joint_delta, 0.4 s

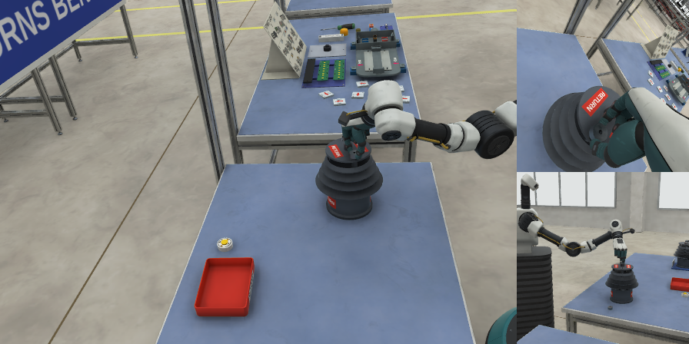R joints 56 16 63 -29 -109 68, 561 -468 223, -1 0 -100, -4 -100 0, 10, tips 15 29 124, 15 66 125, 7 43 70, -10 40 62, -21 40 56. Torso joints 344. Base. Camera 1222 419 923, -32 -77 -56, -88 46 -12

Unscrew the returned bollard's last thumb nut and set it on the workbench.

R375612740817600126490t501512497i502486496m500500495r500501496l500501497 B500500500
